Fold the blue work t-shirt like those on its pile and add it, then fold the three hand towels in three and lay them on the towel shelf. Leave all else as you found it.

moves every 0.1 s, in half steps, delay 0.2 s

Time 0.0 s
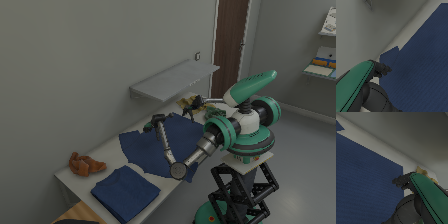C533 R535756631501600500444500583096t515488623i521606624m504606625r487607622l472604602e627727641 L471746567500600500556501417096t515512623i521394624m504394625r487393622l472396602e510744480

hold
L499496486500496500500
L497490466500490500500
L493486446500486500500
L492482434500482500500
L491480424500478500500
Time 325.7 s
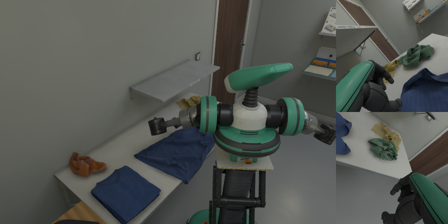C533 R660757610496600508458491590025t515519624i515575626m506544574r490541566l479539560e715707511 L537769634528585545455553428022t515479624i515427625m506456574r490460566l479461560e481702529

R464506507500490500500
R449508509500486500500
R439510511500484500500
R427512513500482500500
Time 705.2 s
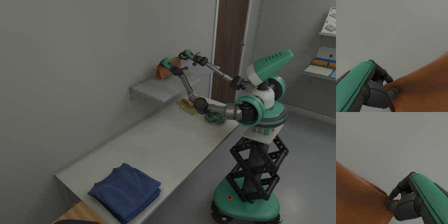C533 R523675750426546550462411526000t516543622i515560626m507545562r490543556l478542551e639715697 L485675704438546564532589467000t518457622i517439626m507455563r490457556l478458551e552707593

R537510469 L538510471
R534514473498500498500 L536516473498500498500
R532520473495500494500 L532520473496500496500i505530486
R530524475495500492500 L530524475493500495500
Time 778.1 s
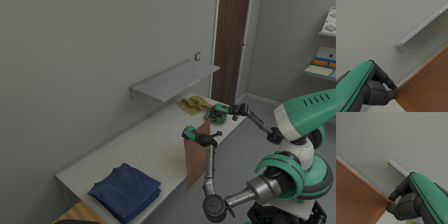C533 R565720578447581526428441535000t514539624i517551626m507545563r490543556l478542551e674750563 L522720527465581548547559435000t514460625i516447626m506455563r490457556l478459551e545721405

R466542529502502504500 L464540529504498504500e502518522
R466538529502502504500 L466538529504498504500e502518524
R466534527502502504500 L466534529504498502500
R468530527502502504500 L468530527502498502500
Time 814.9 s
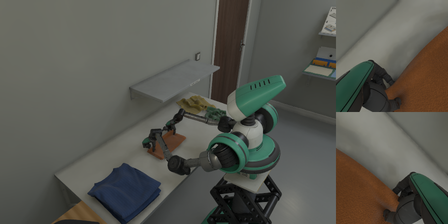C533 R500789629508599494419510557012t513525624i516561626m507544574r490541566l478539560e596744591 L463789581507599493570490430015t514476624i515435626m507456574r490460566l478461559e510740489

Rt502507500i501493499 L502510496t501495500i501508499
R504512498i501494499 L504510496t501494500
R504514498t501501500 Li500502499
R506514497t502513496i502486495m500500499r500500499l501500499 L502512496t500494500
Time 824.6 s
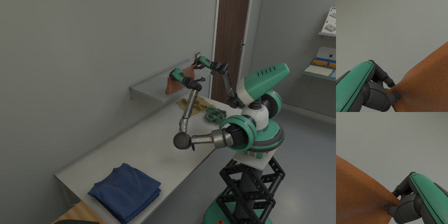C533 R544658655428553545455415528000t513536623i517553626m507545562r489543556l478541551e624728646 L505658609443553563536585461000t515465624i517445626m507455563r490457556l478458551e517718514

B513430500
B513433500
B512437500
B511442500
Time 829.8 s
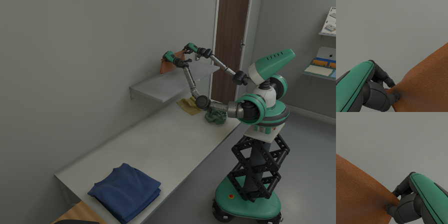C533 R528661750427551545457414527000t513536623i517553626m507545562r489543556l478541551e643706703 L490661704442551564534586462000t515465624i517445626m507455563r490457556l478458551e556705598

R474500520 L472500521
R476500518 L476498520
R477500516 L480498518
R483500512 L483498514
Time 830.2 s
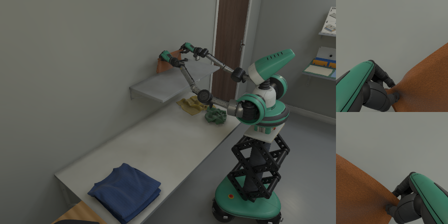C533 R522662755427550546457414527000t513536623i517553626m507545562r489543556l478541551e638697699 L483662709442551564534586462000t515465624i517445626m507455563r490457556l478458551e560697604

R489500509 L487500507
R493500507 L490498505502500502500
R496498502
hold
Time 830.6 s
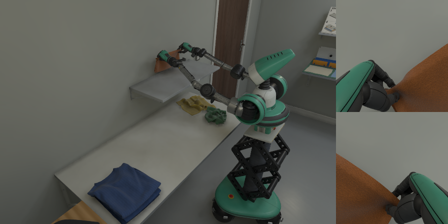C533 R518662758427550546457413527000t513536623i517553626m507545562r489543556l478541551e635688693 L480662712442551564534586462000t515465624i517445626m507455563r490457556l478458551e565689609

hold
hold
hold
hold
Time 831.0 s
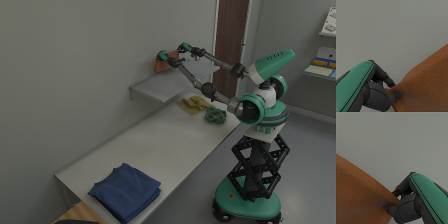C533 R518662758427550546458413527000t513536623i517553626m507545562r489543556l478541551e634684690 L479662712442550564533587463000t515465624i517445626m507455563r490457556l478458551e566687610

hold
hold
hold
R500500500
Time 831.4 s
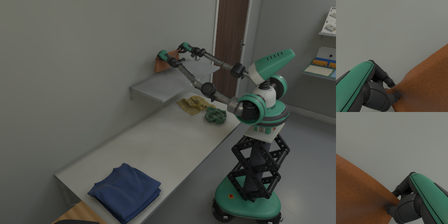C533 R518662758427550546458413527000t513536623i517553626m507545562r489543556l478541551e634684690 L479662712442550564534587463000t515465624i517445626m507455563r490457556l478458551e566687610

R500506500 L500506500
R500512500 L498512500
R500518502 L498518500498500500500
R498518502 L500518502
R500518500 L500520500500500498500
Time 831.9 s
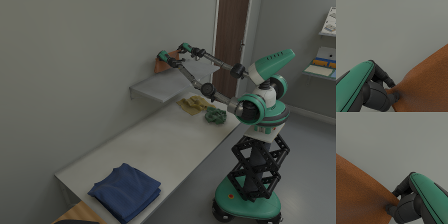C533 R518663758427550546458413527000t513536623i517553626m507545562r489543556l478541551e634686691 L479663712442550564533587463000t515465624i517445626m507455563r490457556l478458551e566688610

R500518498498500498500 L500518498
R502520500 L500520498
R500518500 L502516500498500500500
R506518497 L506518497
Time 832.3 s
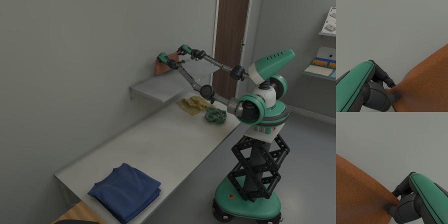C533 R517667758427551546457414527000t513536623i517553626m507545562r489543556l478541551e634690693 L479668712442551564535586462000t515465624i517445626m507455563r490457556l478458551e564691609

R509514491500498498500 L511514493498500498500
R515514489 L515516489
R519512486498500498500 L517512484
R519514486 L517514484498500498500
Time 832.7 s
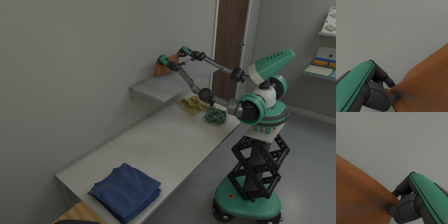C533 R518672758427552545456415528000t513536623i517553626m507545562r489543556l478541551e636697696 L480672712443552563535585461000t515465624i517445626m507455563r490457556l478458551e562697607

R517512484498500498500 L517514484
R515514487498500496500 L517514486498502496500e486520477
R515514487 L515514489496502496500
R515512489500500496500 L515512487
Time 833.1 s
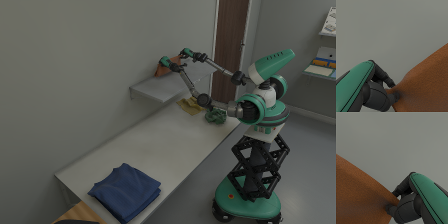C533 R522675754428554544455416529000t513536623i517553626m507545562r489543556l478541551e640707700 L484675708443554562536584460000t515465624i517446626m507455563r490457556l478458551e558706602

R515514489500500496500 L517514488498500498500
R515510489498500496500 L513512489498500498500
R513512489 L513512489498500498500
R513508489 L513512489498500498500
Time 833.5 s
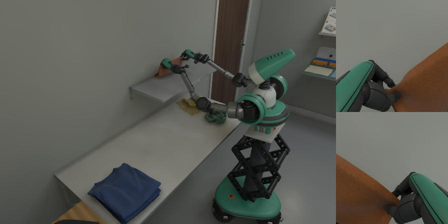C533 R525678752430556544453417529000t513536623i517553626m507545562r489543556l478541551e642710701 L486678706444556561538583458000t515465624i517446626m507455563r490457556l478458551e557709599

R511512489498500498500 L511510491498500498500
R511508491e513506511 L509508491498500498500
R509508493500498498500e509504511 L509508493498500498500
R506504497500498498500 L508504495
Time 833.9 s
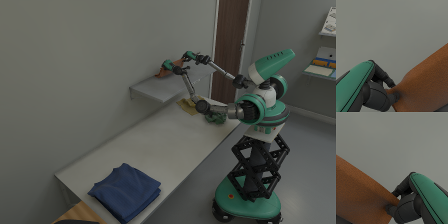C533 R527680750431558543451418531000t513536623i517553626m507545562r489543556l478541551e644714702 L489680704445558560539582457000t515466624i517446626m507455563r490457556l478458551e557712596

hold
hold
hold
hold
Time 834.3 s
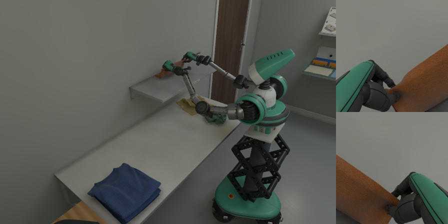C533 R528682749431559542450419531000t513536623i517553626m507545562r489543556l478541551e646715703 L490681703445559560539581457000t515466624i517446626m507455563r490457556l478458551e556714595

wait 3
R504502496 L504502496
R507506493500500498500 L505506493498500498500
R509508493 L507510493
R511508493498500498500 L511510493498500498500
R511512491498500496500 L511512491498500498500
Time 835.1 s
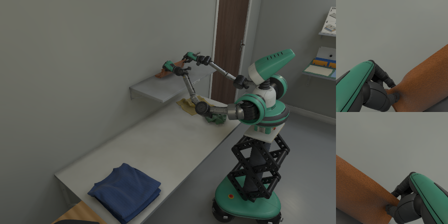C533 R529682748431559542450419531000t513536623i517553626m507545562r489543556l478541551e646716704 L491682702446559560540581456000t515466624i517446626m507455563r490457556l478458551e556714594

R511514489498500496500 L511512489498500496500i505530485
R511514489498500496500 L511514489496502496500
R513514491498500496500 L513516489t503471488
R513516491498500496500 L513516491496500498500i505530485
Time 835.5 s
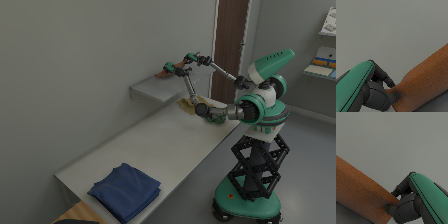C533 R531685747433561542448421532000t513536623i517553626m507545562r489543556l478541551e648718704 L493685701447561559541579455000t515466624i517446626m507455563r490457556l478458551e556717592

R513516491498500496500 L513516491496500496500t503470487
R511518489498500496500 L511516491496500496500t503469487
R511518491498500496500 L511518491498500496500
R511518491498500496500 L511518491498500496500
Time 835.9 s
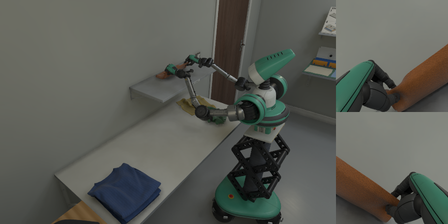C533 R534688745434564541446423534000t513536623i517553626m507545562r489543556l478541551e650721705 L495688699448564557543577452001t515467625i517447626m507455563r490457556l478458551e555719590

R511518491498500496500 L511518491496500496500i505530485
R509516491498500496500 L509516491496500496500
R507514493498500496500 L509518491496500496500
R507516493498500496500 L507516493t503467486
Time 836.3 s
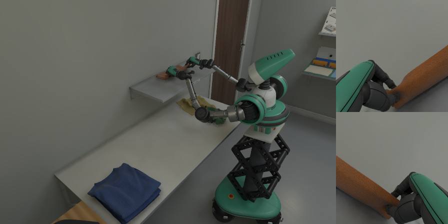C533 R536693743436566540444425535000t513535623i517553626m507545562r489543556l478541551e652724705 L498692697450566556545575451001t515467625i517447626m507455563r490457556l478458551e555722588

R507516493498500496500 L508514495498500498500
R508512495498500496500 L506512495498500498500
R506510497 L506510495498500498500i505530484
L504508498498500498500
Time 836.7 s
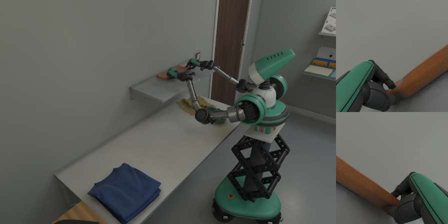C533 R538696741438569538442427536000t513535623i517553626m507545562r489543556l478541551e654726705 L499696695451568554546573449001t515467625i517448626m507455563r490457556l478458551e555724586

hold
R500500500
hold
hold
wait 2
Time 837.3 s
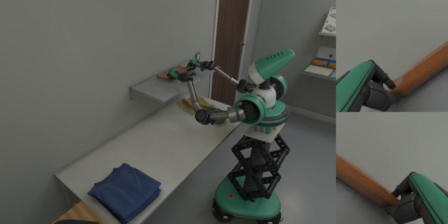C533 R538697741439569538441428537000t513535623i517553626m507545562r489543556l478541551e654727705 L500697695452569553547572449001t515467625i517448626m507455563r490457556l478458551e555724586

hold
Rt505525490i506471485m500500501r500500501 L500500500t503469488i505528486
R500498500t503514495i502485493m500499504r500499503l501499503 Lt502481493i502514493m500501504r500501502l501502502
R502496498t502497500i499506499m500500507r501498508 L500498500t500499498i499493499m500502508r500502506l501502506
Rt502489501i499516500m500499509r500499505l501498507 L502498498t500508499i499484499m500501507
R504496498t503488501i499516499m500499508r500499503l500499504 L502496498t501509500i499484499m500500505r500501504l500501504
R504496498t501490501i499513499m500499504r500500502 L502496498t501509500i499486499m499499503r500500502
R502496498t501495500i500504499m499500502l500500502 L504494498t500504500i499495500r500500502l500500502
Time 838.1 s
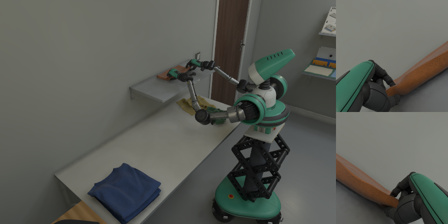C533 R539697741439569538441428537009t514529624i515563626m507544571r490541562l479539556e654727705 L500697694452570553547572449009t515471624i516437625m507457570r490459561l479460556e555724585

R502496498r500500502 Li500500501m500500502r500500502
Rr500500502 L502496498t499500500i500503501r500500502l500500502
Rt500499501i500499501r500500502l501500501 Lt500499500m500500502r500500502
R502498500t499501501
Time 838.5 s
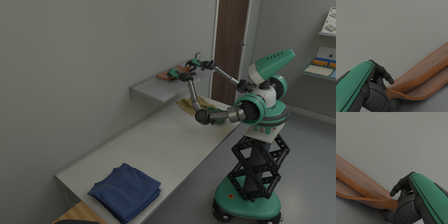C533 R539696740439569538441428537019t516523624i515571625m506544574r490541564l478539559e655727706 L501696694452570553547572449019t515477624i515429626m506456573r490459564l478460558e555724585

L502498500r500501501l501500501
Lr500501501
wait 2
R505498493 L506498495
R511498489 L511498489
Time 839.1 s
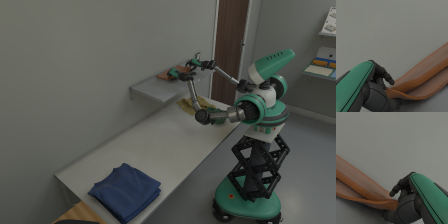C533 R539696740439569538441428537018t515524625i515570626m506544574r490541566l479539559e655727706 L501696694452570553547572449018t515476624i515431626m506456574r490460566l479461560e555724585

R517498486 L517498484
R519496484 L519498484e496504480
R520496482 L521498484
R520496482 L521496484
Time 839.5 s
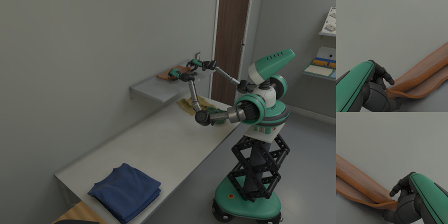C533 R542696738439569538441428537018t515524625i515570626m506544574r490541566l479539559e656728706 L503696692452569553547572449018t515476624i515431626m506456574r490460566l479461560e555725584

R521492484498500498500 L520492482498500498500
R521488484498500496500 L521488484
R519486484498500496500e507490509 L519486484498500498500
R515484487 L515484487496500498500
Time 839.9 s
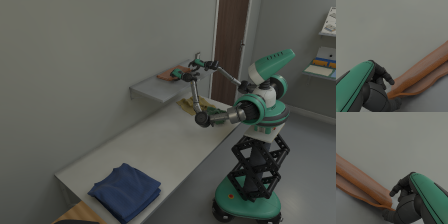C533 R546695735439570538441429537018t515524625i515570626m506544574r490541566l479539559e658730706 L507695688452570553547571448018t515476624i515431626m506456574r490460566l479461560e555726580

R513484489498500498500 L513484489
R511486491 L511486491498500498500
R505492493500500498500 L508492495
R502496498
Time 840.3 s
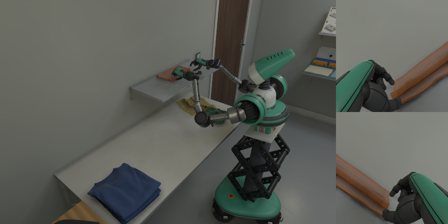C533 R549692732440572537440430538018t515524625i515570626m506544574r490541566l479539559e660728708 L511692686452571551548570447018t515476624i515431626m506456574r490460566l479461560e554725579

hold
hold
R496496502t500508500i500493500 L496498502t500495500i500506500
R493494507t500512500i500488500 L493494507t500490500i501512500
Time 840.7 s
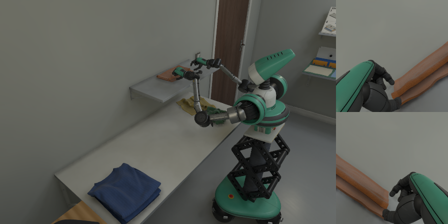C533 R550691731441572537439431538018t515524625i515570626m506544574r490541566l479539559e659728708 L511691685453572551548570447018t515476624i515431626m506456574r490460566l479461560e554724579

R489492511t500506499i500494499 L489490511t500489500
R485490515t502515495i502485495m500500498r500500498l500500498 L485488513t500496500
R481488518t500502499i500497499m501500500r500499500l500500501 L480488518t500497500
R478488518t501510497i502490497m500500499r500500499l500500499 L478488520i500503499
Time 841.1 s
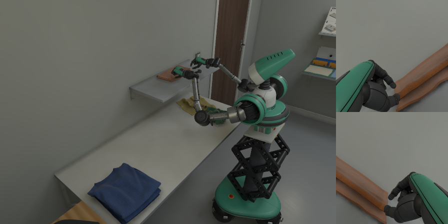C533 R548690733441572537439431538004t515533625i516561625m506544574r490541566l479539559e658726708 L509690687453572551548570447003t515467624i516441626m506456575r490460566l479461560e554723581

R476488520t501515494i502485494m500500497r500500497l500500498 L476488522t501491497i502511496m500500498r500500498l500500498
R474492524t502523490i504478490r500500497l501500497 L474492522t500499500i500501500m500501500r499500500l500501500
R472494525t499494503i499506503m500500502r500500502l500500501 L472494525t501494498i501505498m500500499r500500499l500500499
R468498527500500500500t500494502i499506502m500500503r500500503 L468498527500500498500t501489496i501509496m500500497r500500497l500500497
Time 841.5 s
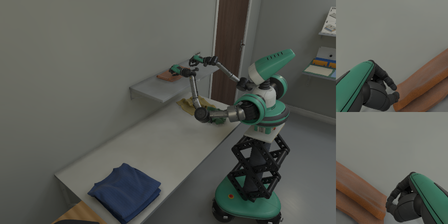C533 R542688738441572537439431538000t515542622i517551623m506544571r490540563l479539557e654722707 L504688692453572551548569447000t516462623i517448624m506456574r490460565l479461559e554719586

R466502529498500498500t500497501i499503501m500500501r500500501l500500501 L464500529t500501501i499498501m500500501r500500501l500500501
R462504529t500497500i499503501m500500501r500500501l500500501 L462504529498500498500t500501501i500498501m500500499r500499500l501500500
R464508529500500498500 L464508529i500498501m500500498r500499499l501500499
R466510527500500498500t500498501 L468508529t499502501i499496501m500500501r500500501l500500501
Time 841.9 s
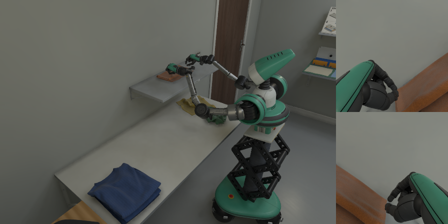C533 R536688743442573536438432539000t515538624i516556625m506544573r490540565l479539559e650718706 L497688697454573551549568446000t515461623i517447624m506457573r490460565l478461558e555716591

R474512522498500498500 L474512522500500500500t500502501
R481514518i500501500 L479512516498500498500m500500502l500500502
R487518511 L485518511m500500501
R491522507 L491522507
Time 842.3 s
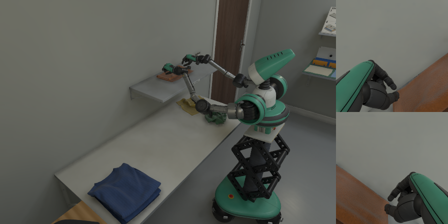C533 R529690749443574535437433539000t515536624i516558626m506544574r490540566l478539559e645712703 L491690703455574550550567445000t515463624i516444625m506457574r490460566l478461560e556711597

R494526505 L494526505
R496526504 L496524504
R498522502 L498522502
R500516502 L500518500
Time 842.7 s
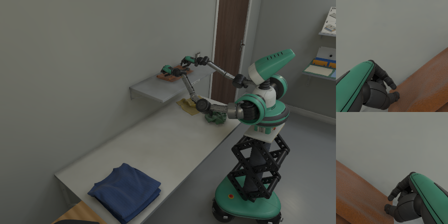C533 R527695750443574535437433539000t515536624i516558625m506544574r490540566l478539559e644713702 L489695704455575549550567445000t515464625i516443625m506457574r490460566l479461560e557711598

R500512500t500499500
R498510502500500498500i500499500 Lt500502500
Rt500496501 L496504502
Rt500494502 Lt499504501
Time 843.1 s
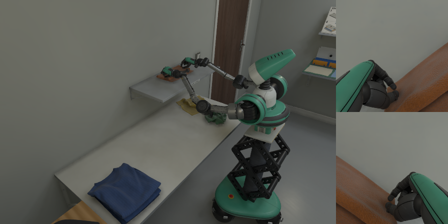C533 R528697750443574535437433539000t515540623i516558625m506544574r490540566l478539559e644715702 L489697704455574550550567445000t515461624i516443625m506457574r490460566l479461560e558713598

Lt499505501
Rt499493502 Lt499506501
R494506503t499492502 L496502504
R492506505t499491502 L492502505t499506502
R491506509 L491504507t500506502
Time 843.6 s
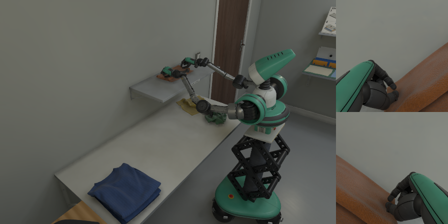C533 R527697751443574535437433539000t515540623i516557625m506544574r490540566l478539559e644714702 L489697705455574550550567445000t515462623i516443625m506457574r490460566l479461560e558713598

R489508509t499491502 L489506509
R489508509 L489506511
R489510509t500491502 L489506509
hold
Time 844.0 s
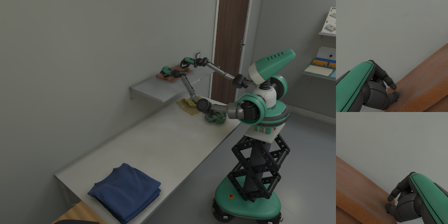C533 R526697751443574535437433539000t515538624i516557625m506544574r490540566l478539559e643713701 L488697706455574550550567445000t515463624i516443625m506457574r490460566l479461560e558712600

hold
R496510504
Rt500491503
Lt499505501
R495510507 L492506505500500500500
R491510509 L489506509
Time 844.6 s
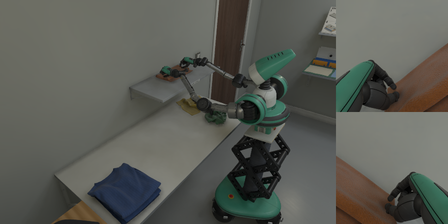C533 R525697752443574535437433539000t515537624i516557625m506544574r490540566l478539559e642712701 L487697706455574550550567445000t515464624i516443625m506457574r490460566l479461560e559711601

R485512513500500500500 L485506511
R483512514t499491501 L485506513500500500500
R483512516 L483506514
R481512516 L481506514
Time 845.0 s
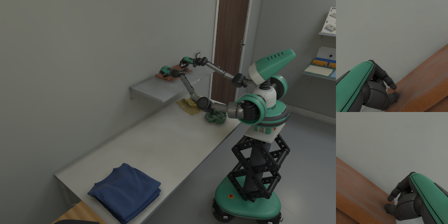C533 R524696753442574535438432539000t515536625i516557625m506544574r490540566l478539559e641710700 L486697707455574550550567445000t515464624i516443625m506457574r490460566l479461560e559709602

R481512516500500500500 L481506514502500502500
R483510514 L483504514
R487512513 L485504513t500504501
R489512511 L487504509
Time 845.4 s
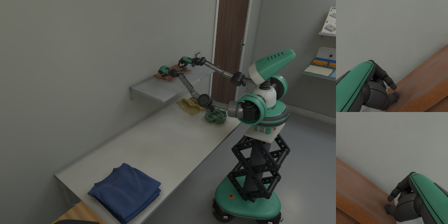C533 R521696755442573536438432539000t515536625i516557625m506544574r490540566l478539559e638705698 L483697709455574550549568445000t515464624i516443625m506457574r490460566l479461560e561705605

R493512509
Rt500492501
Lt501503501
hold
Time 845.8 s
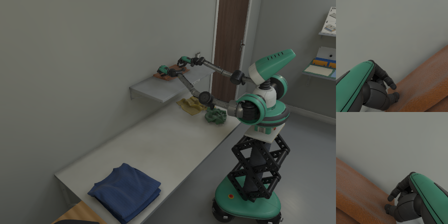C533 R520696757442573536438432539000t515536624i516557625m506544574r490540566l478539559e636701696 L481697711454573551549568446000t515465624i516443625m506457574r490460566l479461560e562702608

R496510504500500500500t500493502 L496504504
R496500502502500502500 L496496502t500503501
R498490502 L498486502502500502500
R502482500502500504500 L502476498504500504500t500502501
R506472495503500506500t499496501 L506468495507500505500
